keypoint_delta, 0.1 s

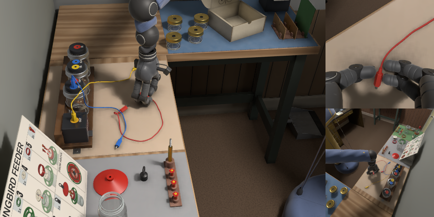R -41 950 1136, 0 100 0, -43 0 -90, 12, tips 0 -18 158, 15 17 160, -15 17 160. Camera 953, 1 66 75, 100 -1 0

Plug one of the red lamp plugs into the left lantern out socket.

R500500500497500494503500506t500503500i500495500m500495500
